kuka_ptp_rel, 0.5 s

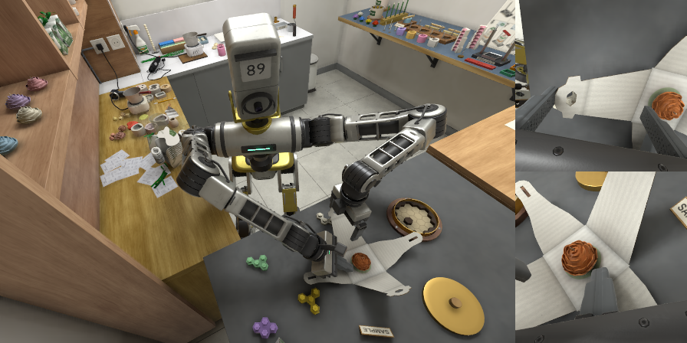R joints 116 -12 -129 77 -18 12 -36, 457 236 17, 18 73 -66, 97 -23 0, 0. L joints 136 63 -123 127 -69 86 165, 331 247 63, 0 0 -100, 96 30 0, 110. Torso joints 229. Base. Camera 690 32 721, -66 -5 -75, 2 100 -9

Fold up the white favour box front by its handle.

R: PTP_REL {A1 0.17, A2 0.02, A3 0.07, A4 -0.01, A5 0.04, A6 0.16, A7 0.07}
L: PTP_REL {A1 4.82, A2 -5.10, A3 2.64, A4 -12.50, A5 1.45, A6 4.63, A7 -7.28}
L: GRIP(109.7)
SET_torso({t1 -1.5})
